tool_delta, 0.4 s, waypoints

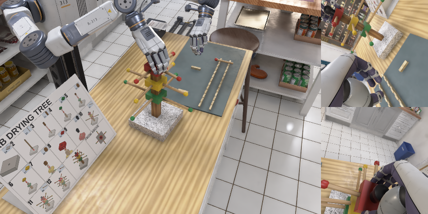R -7 585 808, 11 99 8, 64 -1 -77, 55, tips 14 9 124, 22 77 125, 4 81 126, -12 84 122, -28 88 110. L 176 707 1067, 20 94 -29, 60 11 79, 14, tips 15 -32 124, 24 -62 125, 6 -62 125, -10 -40 66, -21 -39 59. Base. Camera 882, 0 70 71, 100 -1 0

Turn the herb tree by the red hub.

R500502500496500541485t510536493i498481496m499487498r499495500l500501500 L495599540489500489501t500500500i500500500m500501500r500500500l500500500 B500500500
